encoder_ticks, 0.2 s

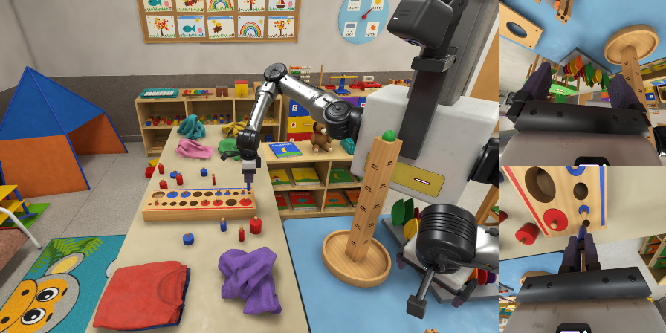R joints 59 114 -92 134 77 -60 68, 203 -507 136, 0 0 -100, -70 -71 0, 10. L joints 92 41 -87 117 115 -102 -111, 381 162 287, -40 7 -91, -18 -98 0, 94. Torso joints 298. Base. Camera 885 141 754, -63 -59 -51, -69 73 0
2719,3342,1007,3571,2926,1368,2824,10,3093,2518,1055,3383,3360,888,783,94,298,0,0,2048

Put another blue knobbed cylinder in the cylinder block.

2710,3342,984,3564,2908,1393,2822,0,3093,2518,1055,3383,3360,888,783,94,298,0,0,2048
